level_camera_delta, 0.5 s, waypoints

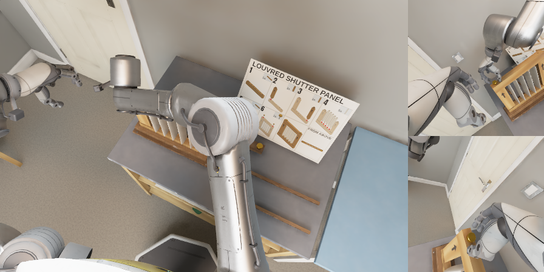R -265 768 541, -2 100 0, -31 -1 95, 44, tips 14 21 134, 25 81 136, 6 80 136, -11 44 65. L -403 655 439, 15 98 16, -50 22 -84, 60, tips 12 -13 134, 25 -89 135, 6 -89 135, -11 -44 71. Base. Camera 1100, -2 91 42, 100 2 0

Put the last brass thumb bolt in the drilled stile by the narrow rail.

R537477500499500499506t500497500i500502500m500504500r500499506 L500500500500500500501t500500500i500500500r500500499 B500500500
